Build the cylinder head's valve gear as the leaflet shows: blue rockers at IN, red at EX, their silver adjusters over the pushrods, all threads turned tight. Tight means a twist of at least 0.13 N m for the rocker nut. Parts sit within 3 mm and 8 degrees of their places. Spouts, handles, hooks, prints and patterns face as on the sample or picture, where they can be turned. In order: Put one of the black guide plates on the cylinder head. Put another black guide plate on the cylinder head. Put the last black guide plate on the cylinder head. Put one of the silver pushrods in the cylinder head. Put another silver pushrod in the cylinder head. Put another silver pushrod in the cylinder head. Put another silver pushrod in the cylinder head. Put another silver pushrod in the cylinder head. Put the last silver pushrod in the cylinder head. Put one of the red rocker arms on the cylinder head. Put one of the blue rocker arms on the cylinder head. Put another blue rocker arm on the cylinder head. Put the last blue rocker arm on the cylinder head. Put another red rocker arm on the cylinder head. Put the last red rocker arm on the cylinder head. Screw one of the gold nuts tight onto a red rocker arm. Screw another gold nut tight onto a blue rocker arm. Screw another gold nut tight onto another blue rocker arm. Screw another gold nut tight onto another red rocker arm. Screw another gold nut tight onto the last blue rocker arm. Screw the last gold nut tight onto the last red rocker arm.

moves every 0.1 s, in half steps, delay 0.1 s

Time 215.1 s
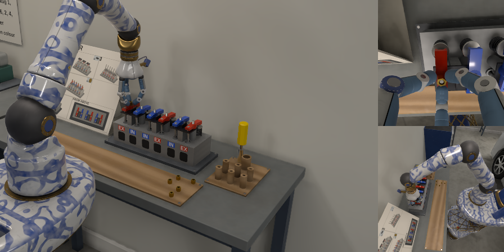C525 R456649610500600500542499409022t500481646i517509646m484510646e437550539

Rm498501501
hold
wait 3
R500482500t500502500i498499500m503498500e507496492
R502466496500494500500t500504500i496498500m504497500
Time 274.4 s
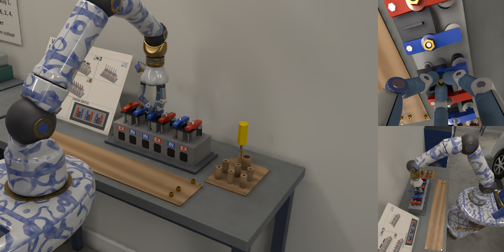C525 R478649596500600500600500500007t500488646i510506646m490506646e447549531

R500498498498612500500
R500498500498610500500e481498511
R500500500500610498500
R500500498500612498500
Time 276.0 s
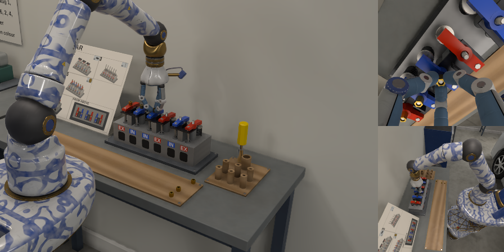C525 R478649596500600500472500404009t500487647i511507647m488506647e436548537

R500500500498410500500t500498499i502501499m499501499
R500500498498394500500t500498499i502501499m498502499
R500500498500388502500
R500498500500384502500t500499500
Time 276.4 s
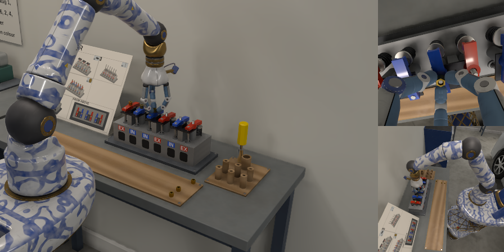C525 R478649596500600499547499412014t500485646i513508646m487508646e440548535

R500500500500386500500
R500500500500388500500t500499501i501500501
R500498500500388500500e529502482
R500500500500384502500i501500501m499500501
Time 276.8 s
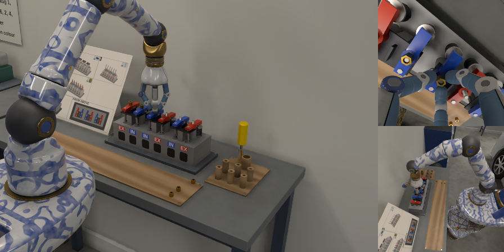C525 R478649596501600499598499479016t500484646i514508646m486508646e445548532

R500500500500384502500
R500500500500388500500
R500500498500386500500
R500500498500386502500
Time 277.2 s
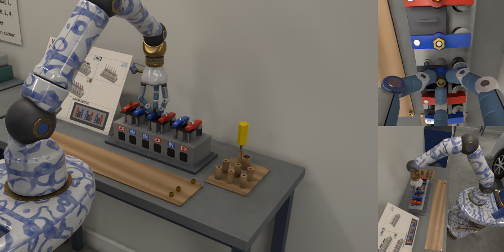C525 R477649596500600499578500562017t500484647i514508647m485508647e451549529

R500500500500386502500
R500500500500384500500
R502500500500386500500e531512486
R500500500500386500500
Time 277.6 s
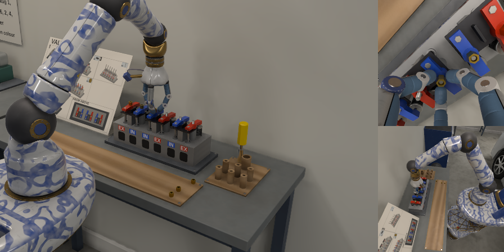C525 R477649596500600499502501600017t500484647i514508647m485508647e457551526

R500500500500386500500
R500500500500386500500
R500498500500386500500
R500500498500388500500e531518486
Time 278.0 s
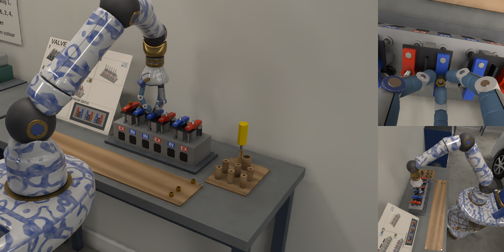C525 R477649596500600499424500565017t500484647i514508647m485508647e462554523

R500500500500386500500
R500500500500388500500
R500500500500402500500
R500500498500422500500
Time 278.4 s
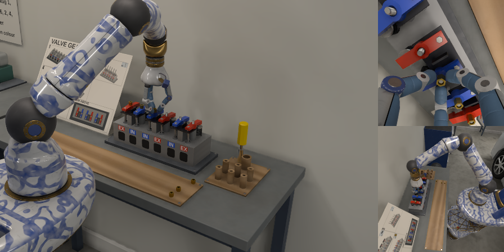C525 R477649596500600500401500489017t500484647i514508647m485508647e468558521

R500500500500458500500
R500500500500486500500
hold
hold
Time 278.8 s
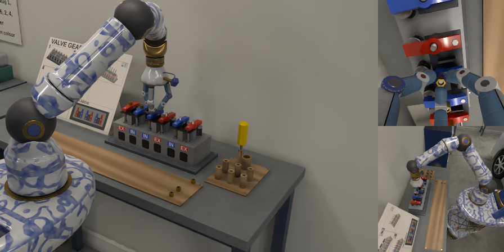C525 R477649596500600500405500470017t500484647i514508647m485508647e470559520

R500500500500502500500t500503500i497498500m503498500
R500500500500508500500t500505500i495497500m505497500
R500498500500532500500t500505500m505497500
R500498500500560500500t500505500i495497500m506497500e490492505
R500500500500586500500t500502499i496498498m504498498
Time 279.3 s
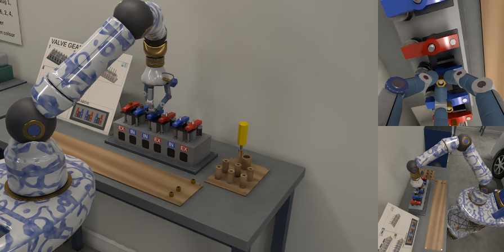C525 R477649596500600500401500487010t500487647i511506647m488507648e468558521

R500500500500604500500t500507496i490495494m510494494
R500500500500610500500t500512493i484492489m515489489
R500500500500612500500t500513493i482491489m516489489
R500498500500612500500i483492489
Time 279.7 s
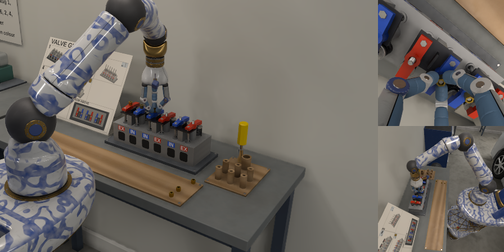C525 R477649596500600500421500561007t500489646i510505647m490506647e462554524

R500498500500610500500e477488510
R500498500500610500500
R500498500500610500500
R500498500500610500500
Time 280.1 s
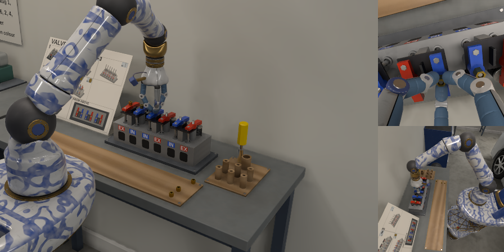C525 R477649596500600500494500600006t500489646i510505646m490506647e456551526

R500498498500610500500
R500498498500610500500
R500498500500610500500
R500498500500610500500i483492490m514488490
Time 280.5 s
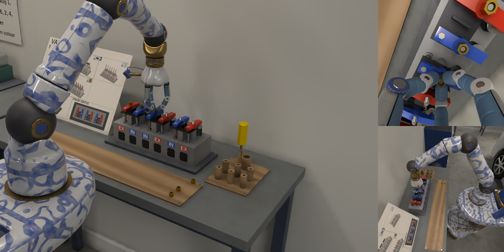C525 R478649596500600499571500570007t500489646i510505646m490506647e450549529

R500498498500608500500e483496509
R500498498500600500500
R500498500500586500500
R500498500500570500500
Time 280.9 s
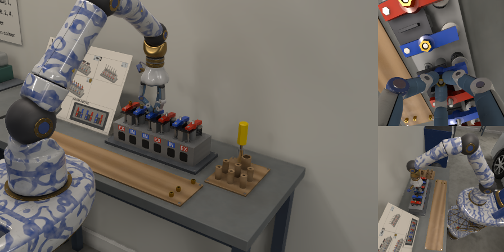C525 R478649596500600499600500498007t500488646i510505646m490506647e446549532

R500498500500558500500t500511495i486494492m512490492
R500498500500548500500t500509495i488495493m510491493
R500498500500542500500m509491493
R500498500500538500500
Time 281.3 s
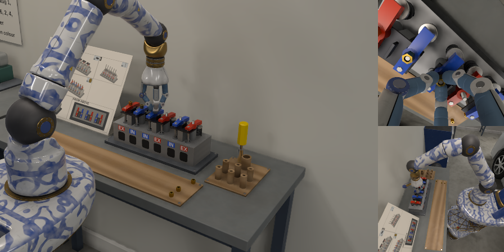C525 R478649596500600499590500457007t500488647i510505646m490506647e444548533

R500498500500532498500i488496493
R500498500500528498500
R500498498500524500500i487496493m510490493
R500498500500520500500t500511494i485495492m511489492
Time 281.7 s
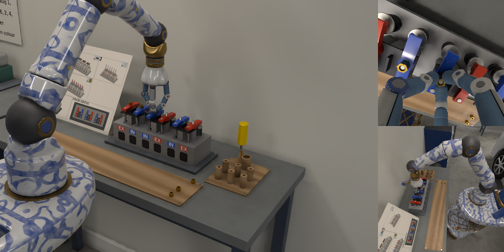C525 R478650596500600499577499436007t500488646i511505646m490506646e442548534

R500498500500518500500t500513494i483494491m513488491
R500498500500516500500t500513493i482494490m514487490
R500498500500514500500
R500498500500508500500m513486490
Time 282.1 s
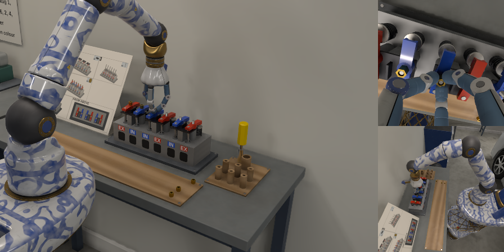C525 R478650596500600499568499427007t500488646i510504646m490507646e442548534

hold
hold
hold
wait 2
R500496500
